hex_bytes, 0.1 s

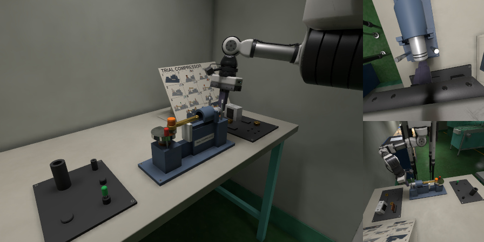R 151 246 729, -13 98 -11, -64 0 76, 0. Base. Camera 382, -1 38 93, 100 2 0

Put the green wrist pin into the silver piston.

8387FF809800800800FF6800800800
